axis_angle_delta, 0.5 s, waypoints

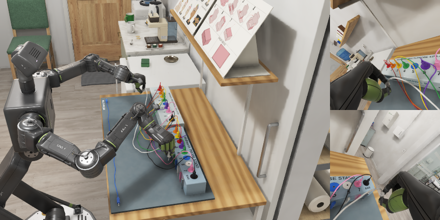R 605 -353 194, 18 -19 -97, 67 -69 26, 0, tips 16 36 124, 16 58 126, 6 45 63, -10 43 56, -22 42 51. L 573 229 178, 18 19 -96, -68 -68 -26, 0, tips 15 -37 124, 16 -58 126, 7 -45 63, -10 -43 56, -22 -42 51. Base. Camera 342 -1471 1148, 18 82 -54, 98 -20 2

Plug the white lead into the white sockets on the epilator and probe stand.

right position: 8.7 2.5 0.9; rotation: 0.68 -0.52 -0.52 21.3; gripper: 0.0; thumb: 0.3 2.4 -1.0; index: 0.4 -2.3 -1.0; middle: 0.0 0.0 0.0; ring: 0.0 -0.1 0.0; little: 0.0 0.0 0.0
left position: 6.4 -7.8 0.0; rotation: -0.68 -0.52 0.52 21.7; gripper: 0.0; thumb: 0.4 -2.7 -1.2; index: 0.5 2.8 -1.3; middle: 0.0 0.0 0.0; ring: 0.0 0.0 0.0; little: 0.1 0.0 0.0
base: 0.0 0.0 0.0
